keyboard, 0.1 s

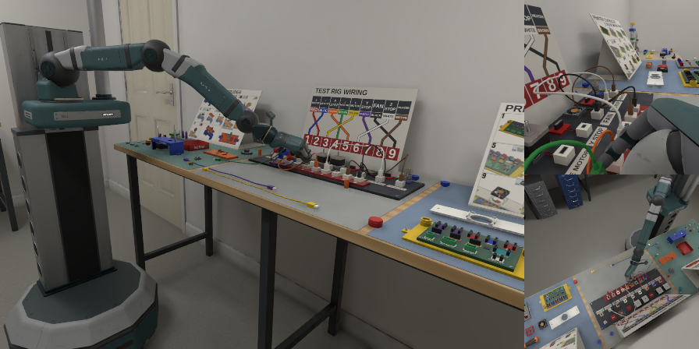R 157 243 1077, 57 70 43, 68 -11 -72, 3, tips 16 33 124, 18 58 126, 7 45 63. Base. Camera 297, 1 27 96, 100 -3 0

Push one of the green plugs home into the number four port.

> a1 f1 s1 x3
